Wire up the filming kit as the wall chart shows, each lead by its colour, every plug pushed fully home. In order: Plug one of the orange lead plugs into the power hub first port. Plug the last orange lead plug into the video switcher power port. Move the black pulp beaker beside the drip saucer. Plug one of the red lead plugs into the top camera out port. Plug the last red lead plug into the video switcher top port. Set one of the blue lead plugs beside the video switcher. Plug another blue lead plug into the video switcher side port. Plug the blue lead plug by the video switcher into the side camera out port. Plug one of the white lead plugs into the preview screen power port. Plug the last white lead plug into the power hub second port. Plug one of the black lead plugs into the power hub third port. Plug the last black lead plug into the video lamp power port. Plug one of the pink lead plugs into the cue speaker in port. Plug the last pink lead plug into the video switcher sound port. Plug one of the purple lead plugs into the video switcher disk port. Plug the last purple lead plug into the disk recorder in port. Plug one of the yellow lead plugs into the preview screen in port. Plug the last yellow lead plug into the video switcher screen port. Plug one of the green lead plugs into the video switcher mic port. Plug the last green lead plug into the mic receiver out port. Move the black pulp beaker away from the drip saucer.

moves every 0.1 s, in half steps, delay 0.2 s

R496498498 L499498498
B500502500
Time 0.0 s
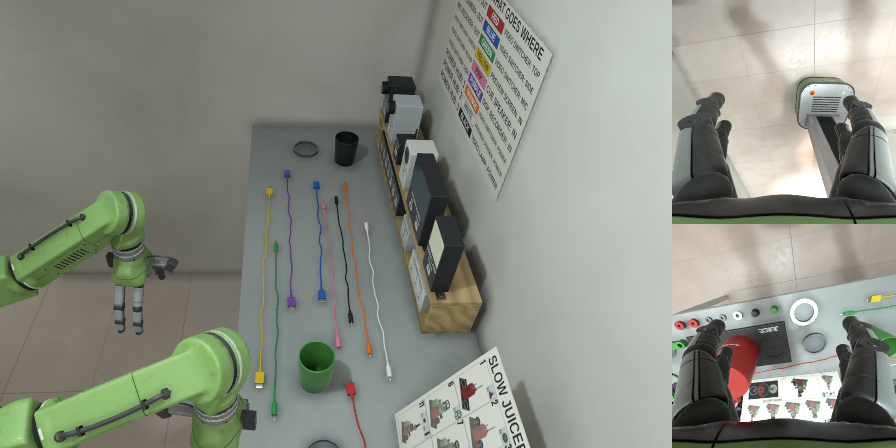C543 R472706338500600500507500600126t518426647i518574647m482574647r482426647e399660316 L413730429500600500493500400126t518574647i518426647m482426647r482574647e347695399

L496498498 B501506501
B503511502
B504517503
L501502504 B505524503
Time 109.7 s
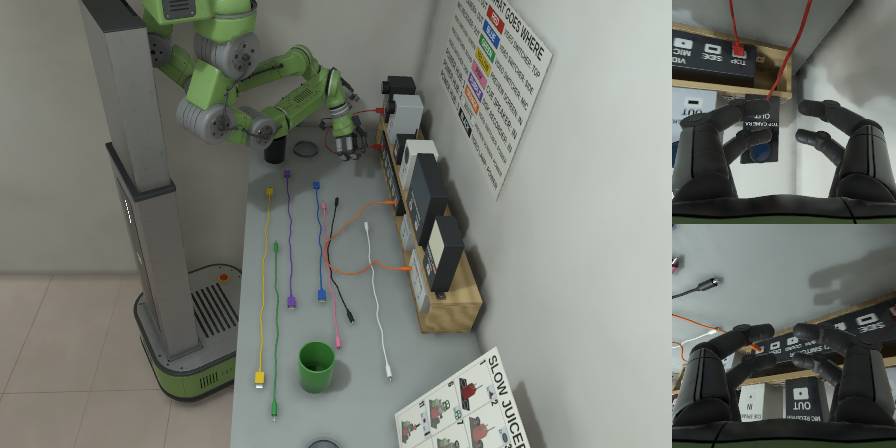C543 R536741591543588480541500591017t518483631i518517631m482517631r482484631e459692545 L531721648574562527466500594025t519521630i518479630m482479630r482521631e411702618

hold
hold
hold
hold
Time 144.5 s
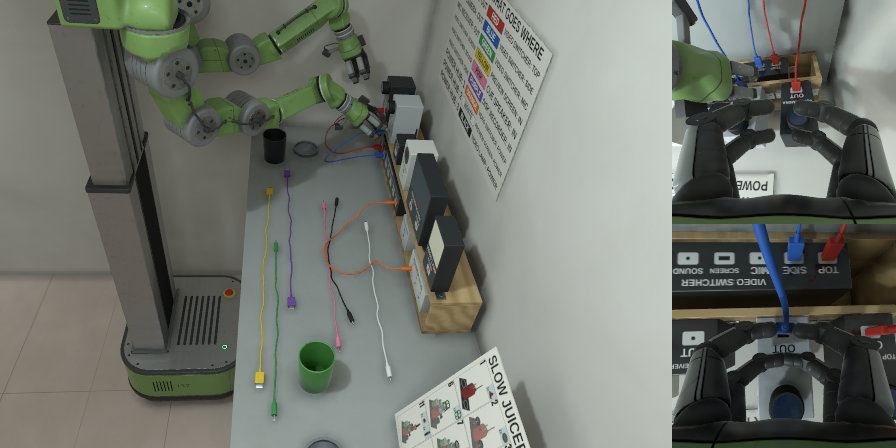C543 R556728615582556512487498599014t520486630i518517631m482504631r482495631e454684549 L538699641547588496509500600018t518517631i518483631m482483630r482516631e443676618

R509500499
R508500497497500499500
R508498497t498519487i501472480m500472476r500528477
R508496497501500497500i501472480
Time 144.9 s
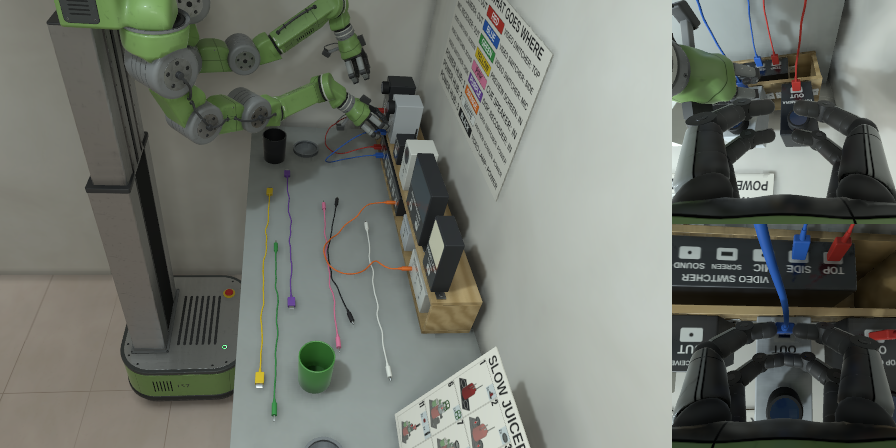C543 R558728615582556509487503599014t520486630i518517631m482504631r482495631e456682551 L538699641547588496509500600018t518517631i518483631m482483630r482516631e443676618

R507490500503500483500i501472480
R508488502504498471500i502471480
R509490503506498477500i502471480
R511490502i502471481
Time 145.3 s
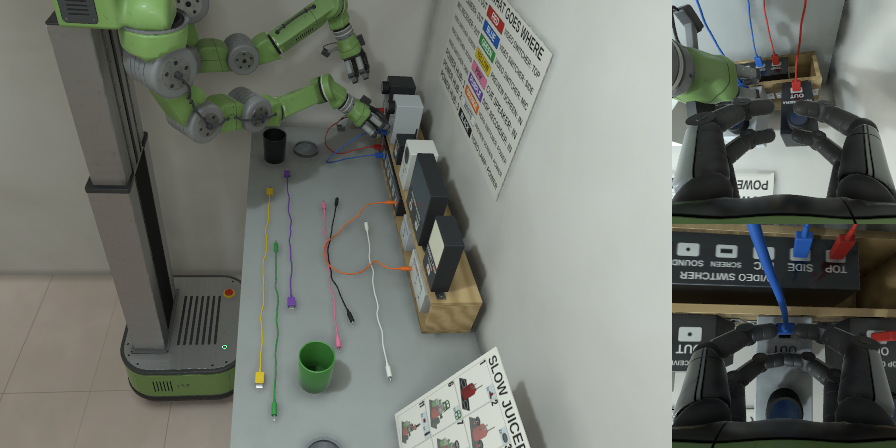C543 R558728615585553509487504599014t519487630i518517631m482504631r482495631e456683551 L538699641547588496509500600018t518517631i518483631m482483630r482516631e443676618

R513492501501500494500i502471481
Ri502471481
Rt499518488i502471481
Ri502471481
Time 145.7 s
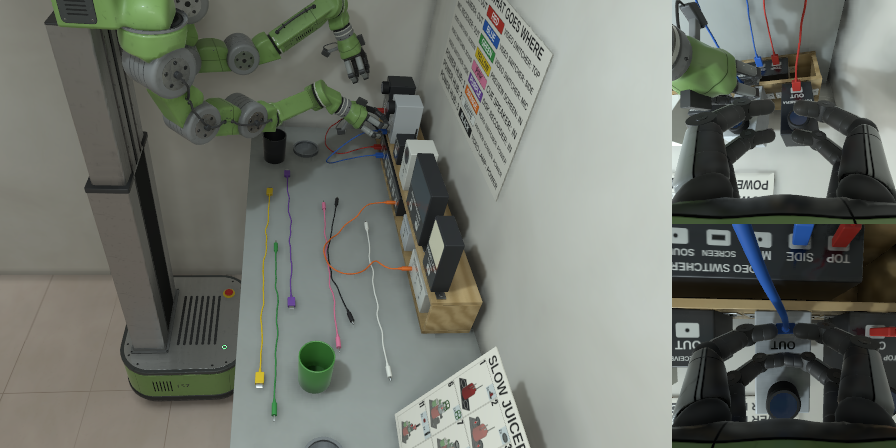C543 R558727615589544511486504599014t519487630i518517631m482504631r482495631e454686550 L538699641547588496509500600018t518517631i518483631m482483630r482516631e443676618

Rt500518488i502471481
R513494498i502472481
Ri502472481
Ri502472481
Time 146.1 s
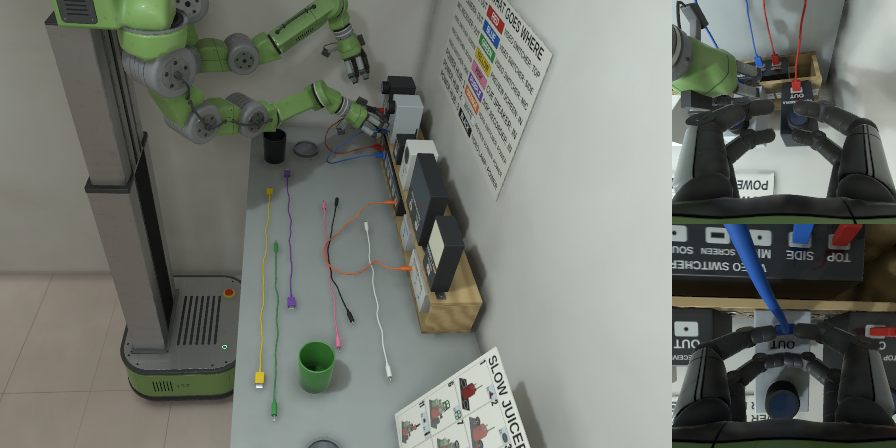C543 R559727615589544510486504599014t517486630i518517630m482504631r482495631e454686551 L538699641547588496509500600018t518517631i518483631m482483630r482516631e443676618

R511498498502500499500i502472481
Ri502472481
R508498497i502472481
R503498498501500502500i502472481
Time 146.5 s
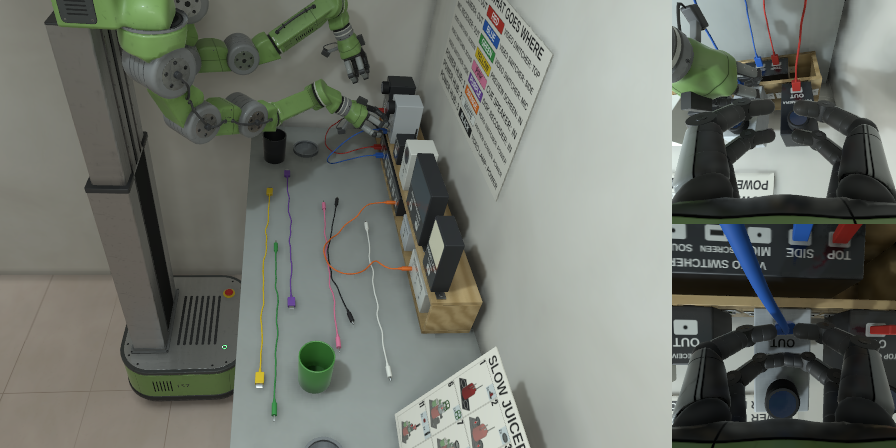C543 R559727615589544511486504599014t518486630i518517630m482504631r482495631e454686551 L538699641547588496509500600018t518517631i518483631m482483630r482516631e443676618

R495500496501500504500i502472481
R485500496500500507500i502472481
R479500497500500510500i502472481
R476496497500500510500t500519487i502472481
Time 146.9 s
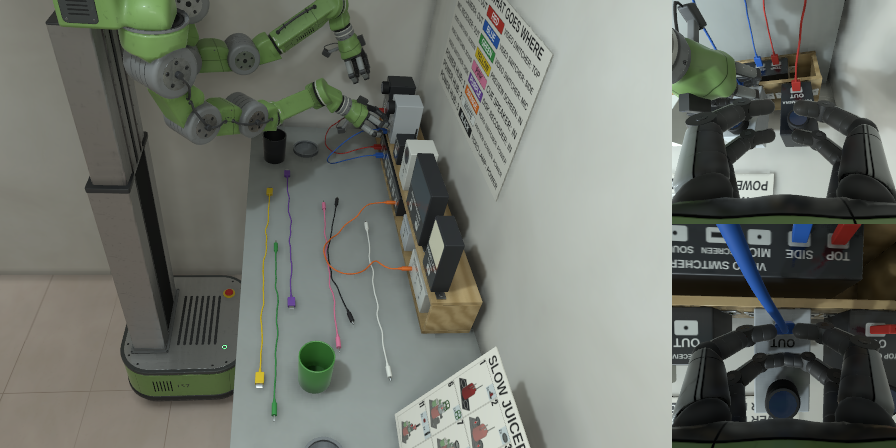C543 R558727615588547510487503599014t518486631i518516630m482504631r482495631e453686550 L539699641547588496509500600018t518517631i518483631m482483630r482516631e443676618

R481496496i502472481
R488498496499500503500i502472481
R495498496i502472481
Ri502472481
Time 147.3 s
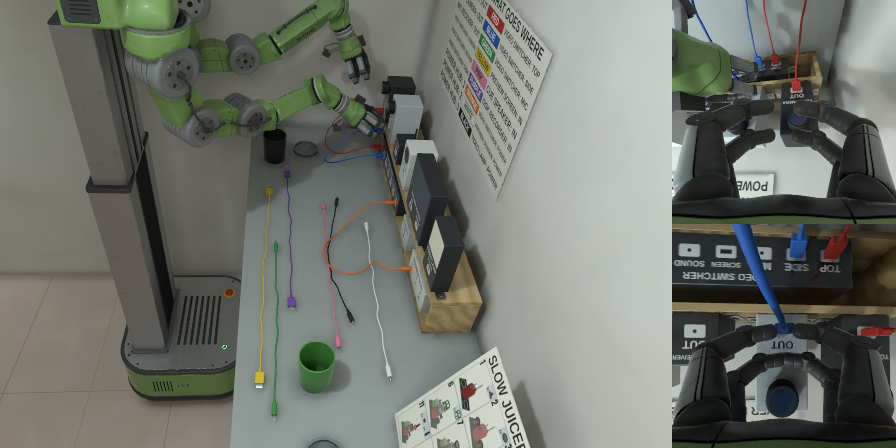C543 R555727615585551510486503599014t518486631i518516630m482504631r482495631e452686549 L538699641547588496509500600018t518517631i518483631m482483630r482516631e443676618

Rt501519486i502472481
Ri502472481
Ri502472481
Ri502472481
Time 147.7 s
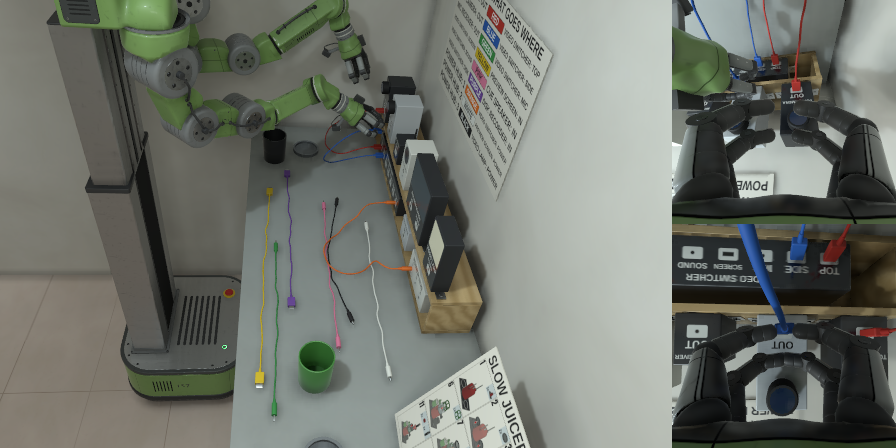C543 R554727615585552510486503599014t518486631i518516630m482504631r482495631e452686549 L538699641547588496509500600018t518517631i518483631m482483630r482516631e443676618

Rt499519486i502472481
Ri502472481
R493498497i502473482
R485494496t501519487i502473482m500473477r500527478
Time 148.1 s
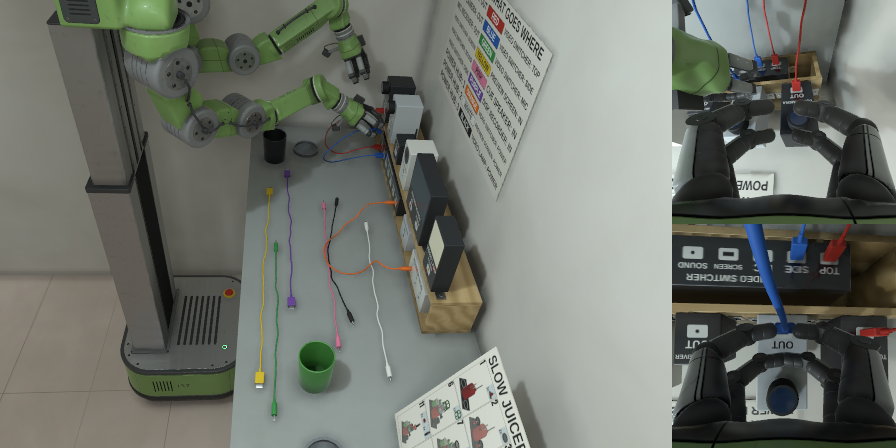C543 R554727615585552510486503599014t519486631i518516630m482504631r482495631e452686549 L538699641547588496509500600018t518517631i518483631m482483630r482516631e443676618

R471498486499498503500t501518487i502473483
R458512471500494507500i502473483
R461534454501490509500i502473483m500473478
R481556443501486509500i502474483
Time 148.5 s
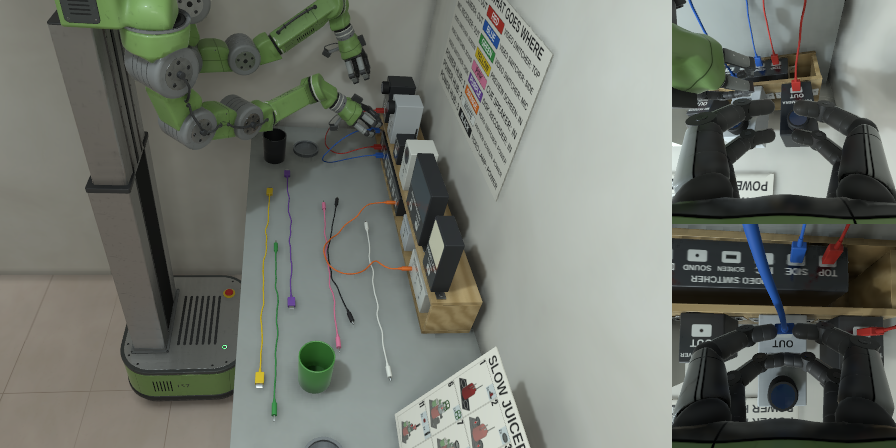C543 R550727613584553511485503599014t518486631i518516630m482504631r482495631e448688545 L538699641547588496509500600018t518517631i518483631m482483630r482516631e443676618

R500572440501486512500i502474483
R509580443501486512500i502474483
R511584449498486508500i502474483
R507584457499488506500i502474483
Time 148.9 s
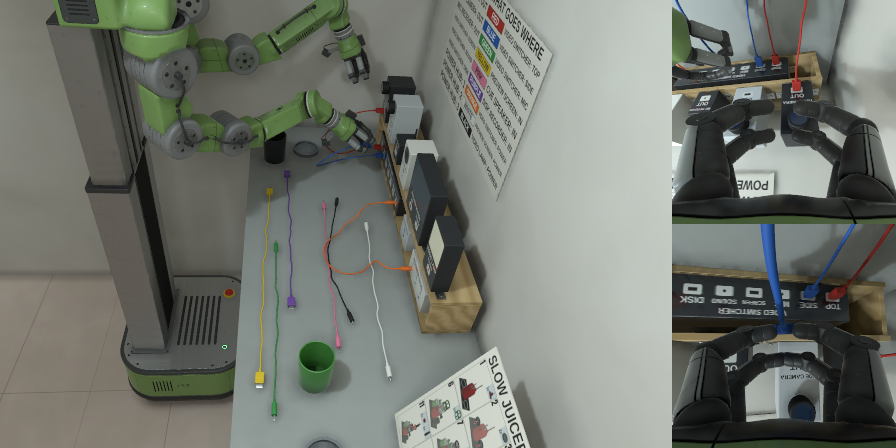C543 R547738603579559518477501597014t518486631i518516630m482504631r482495631e444693536 L538699641547588496509500600018t518517631i518483631m482483630r482516631e443676618

R502576467501492502500i502474483
R500562478502494499500i502474483
R499548488502496496500i502474483
R498532494i502474483
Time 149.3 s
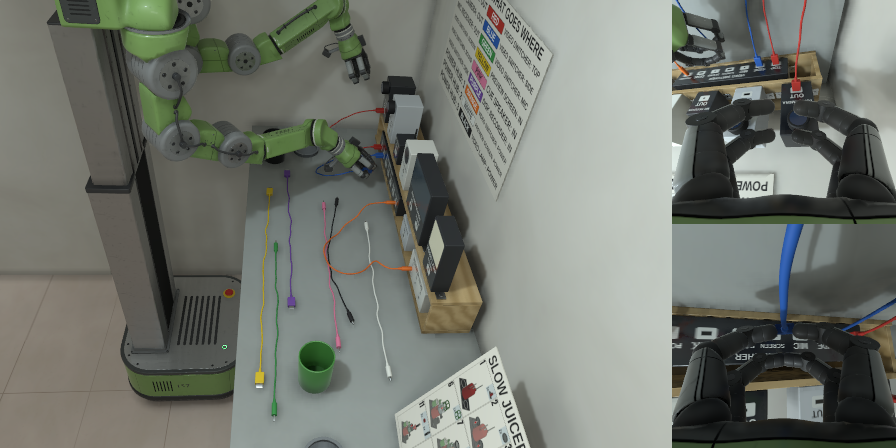C543 R549756595574562524469500595014t517486631i518516630m482504631r482495631e445697531 L538699641547588496509500600018t518517631i518483631m482483630r482516631e443676618

R498516497i502474484
Ri502474484
Ri502474484
R499502498i502474484
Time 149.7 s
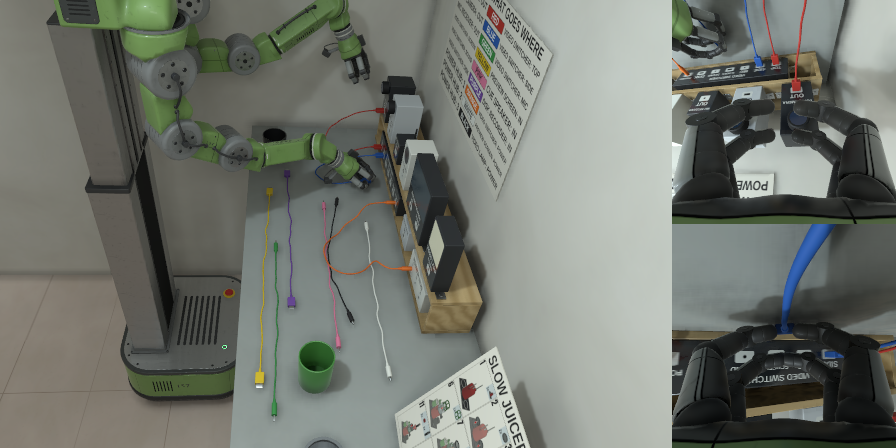C543 R549763594575561526467500594014t517486631i518516630m482504631r482495631e446699530 L538699641547588496509500600018t518517631i518483631m482483630r482516631e443676618

Ri502474484
Ri502474484
Rt501516489i501477487m500476482r500523483
Rt500507496i501489496m500489494r500511494
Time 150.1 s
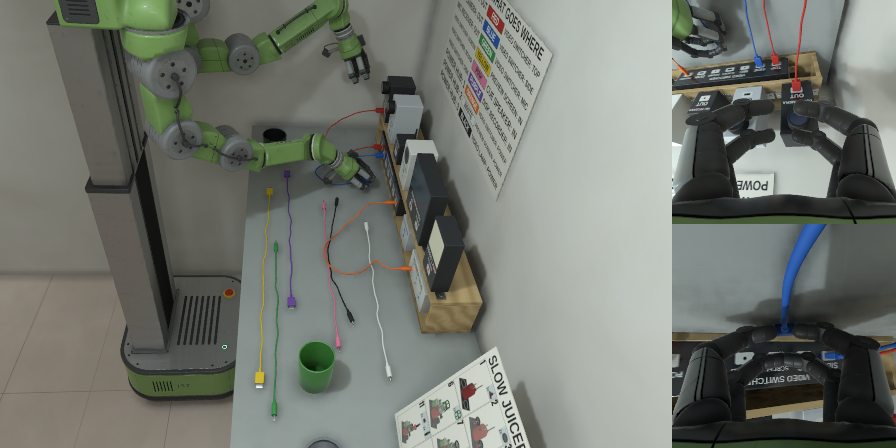C543 R549764594575561526467500594014t517486631i518516630m482504631r482495631e446699531 L538699641547588496509500600018t518517631i518483631m482483630r482516631e443676618

Rt500499500i500499500m500499500r500501500
Rt500499500i500501500m500501500r500499500
Rt500498499i500502500m500501499r500499499
Rt500498499i500502500m500501499r500499499
